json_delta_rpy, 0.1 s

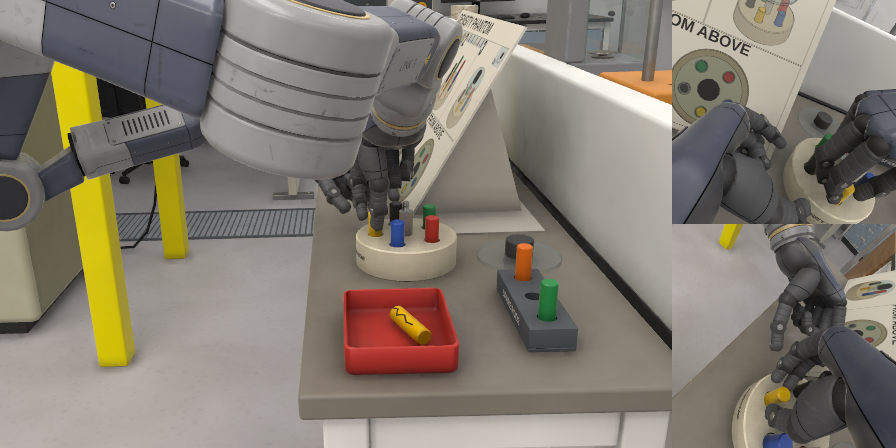R 455 37 62, -1 1 -100, -3 100 1, 20, tips 15 29 124, 24 64 125, 6 64 125, -10 40 65, -21 39 59. L 462 108 60, 30 -79 -53, -94 -34 -3, 38, tips 15 -11 125, 15 -83 126, 6 -44 74, -10 -40 66, -21 -39 59. Base. Camera 301 -734 332, 13 93 -34, 99 -15 -3

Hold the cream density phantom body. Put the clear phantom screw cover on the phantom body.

{"right": {"position": {"x": 0.0, "y": 0.0, "z": 8.0}}}
